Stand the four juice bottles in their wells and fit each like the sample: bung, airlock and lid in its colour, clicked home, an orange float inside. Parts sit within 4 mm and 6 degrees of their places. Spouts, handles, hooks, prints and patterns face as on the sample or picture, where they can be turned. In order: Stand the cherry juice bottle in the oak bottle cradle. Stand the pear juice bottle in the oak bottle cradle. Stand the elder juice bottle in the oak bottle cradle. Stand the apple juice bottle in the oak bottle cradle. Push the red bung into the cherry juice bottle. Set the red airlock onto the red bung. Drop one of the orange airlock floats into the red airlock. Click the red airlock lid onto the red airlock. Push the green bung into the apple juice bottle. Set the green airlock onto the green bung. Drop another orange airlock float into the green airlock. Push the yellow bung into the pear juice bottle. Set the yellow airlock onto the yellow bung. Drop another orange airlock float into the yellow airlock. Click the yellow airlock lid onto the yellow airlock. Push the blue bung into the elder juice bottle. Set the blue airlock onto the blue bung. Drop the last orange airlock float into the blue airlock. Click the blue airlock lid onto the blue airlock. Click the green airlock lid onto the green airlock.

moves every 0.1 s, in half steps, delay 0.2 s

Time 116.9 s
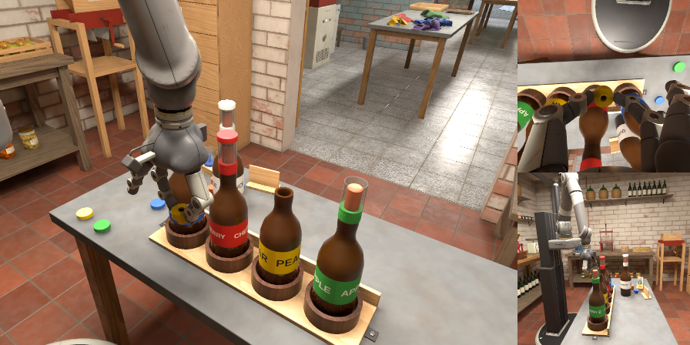C531 R465601389496600504425495566031t500471676i530609669m500526678r470609669e430441377

R547404502498528501500t500521492i500497501m500468486
R558410507499528503500
R567418510501528502500t500523491i500498501m500466485r500498502
R579430509500526500500
R589442509500526500500t500524491i500498501m500464484r500497502
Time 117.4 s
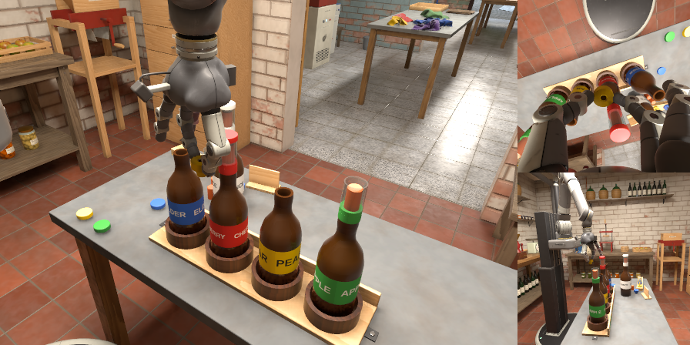C531 R477575389497600505445494584031t500471675i530605671m500526678r470606670e414432376

R594468506500526500500i500498502m500463483
R595496501500526500500t500525490m500462482r500498501
R585526493500522500500
R570550489499518498500t500526490i500497501m500460481r500498501
R548566489499512498500t500527489i500498501m500459480
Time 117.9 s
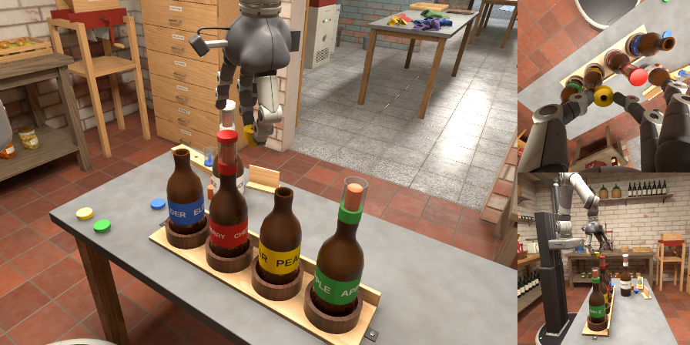C531 R501563391498600506468494595031t500472675i530603672m500526678r470603672e422436378

R529570492501508497500t500528489i500498501m500458479r500497501
R513554494
R503532498t500529488i500497501m500456478r500498501
R500516500m500455477r500498501
Rt500530487i500497501m500454476
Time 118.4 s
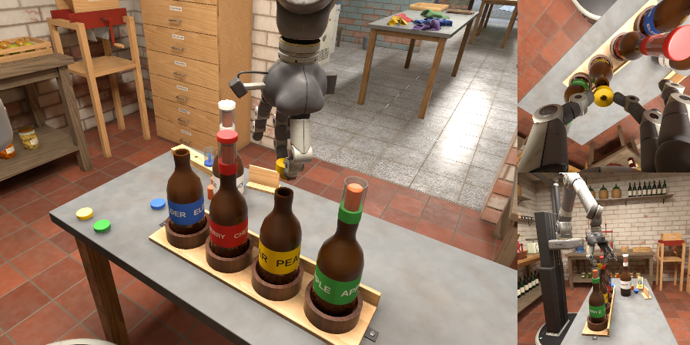C531 R513578388498600506479494598030t500472675i530601674m500526678r470599674e437447379

R500502500
Rt500531486i500498501m500453474r500498501
hold
hold
R497510499t500532486i500498501m500452473r500498501
R497520499
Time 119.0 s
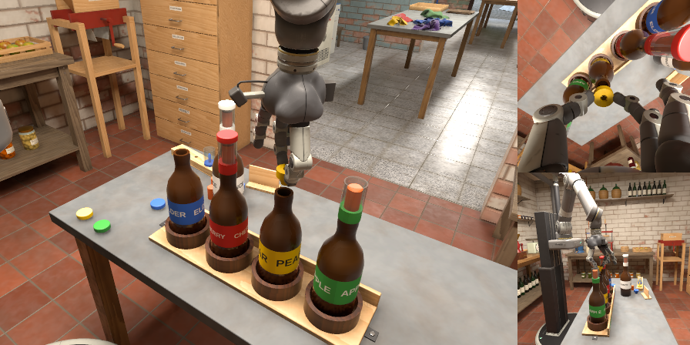C531 R513580388499600506479494597030t500472675i530596675m500526678r470597675e438448379

R498528501
R500530500
R500530500
R500526500
R500524500
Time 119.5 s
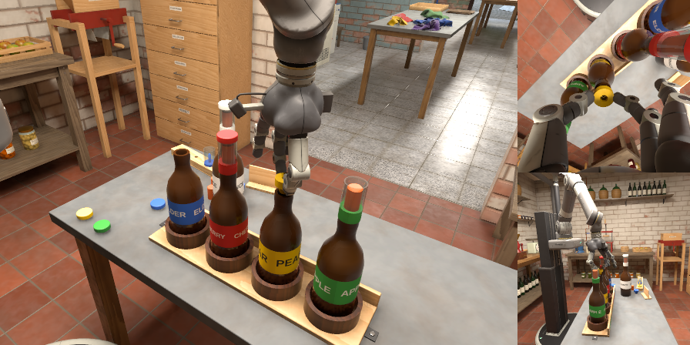C531 R513586388499600506479494597030t500472675i530595676m500526678r470596676e441450379

R500524500
R500528500
R500532500
R500532500
hold
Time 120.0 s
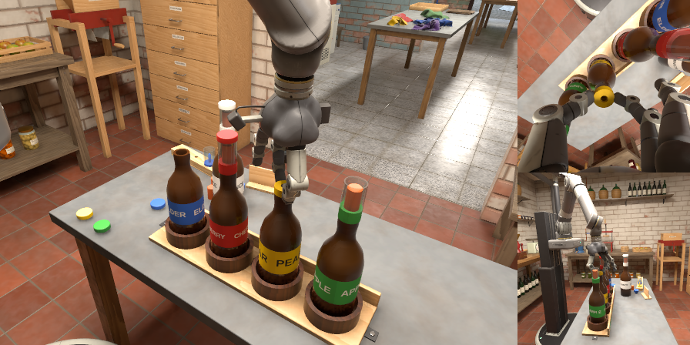C531 R513590388500600506479494598030t500473674i530595676m500526677r470595676e443452379

Rm500452476
hold
R500526500
R500516500
R498506501t500523491m500462484
R500500500t500508497m500486496
